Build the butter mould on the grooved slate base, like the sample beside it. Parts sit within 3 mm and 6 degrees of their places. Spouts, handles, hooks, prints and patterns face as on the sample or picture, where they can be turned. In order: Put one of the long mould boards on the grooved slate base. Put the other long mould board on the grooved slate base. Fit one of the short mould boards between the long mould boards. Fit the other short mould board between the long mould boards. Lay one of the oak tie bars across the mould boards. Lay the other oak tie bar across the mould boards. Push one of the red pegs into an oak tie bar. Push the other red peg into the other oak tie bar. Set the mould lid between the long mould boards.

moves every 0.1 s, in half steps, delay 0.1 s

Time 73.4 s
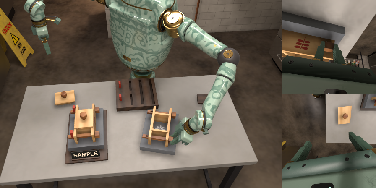C547 R379702520500600500532500405110e375648592 L534760416449585509483500401025e593678467

L500498500500500500500
L501500501
hold
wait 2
L500490500
L500478500
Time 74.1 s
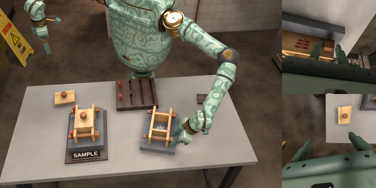C547 R379702520500600500532500405110e375648592 L534760416449585509482500402040e593678467

L500462500
L500448503
L499440501
L500442500
L500458500
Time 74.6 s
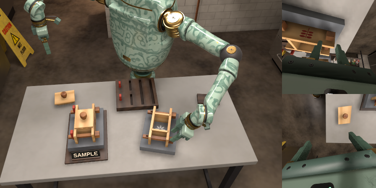C547 R379702520500600500532500405110e375648592 L534748416449585509482500402040e596675470

L500474500
L500488500
hold
hold
B498497500
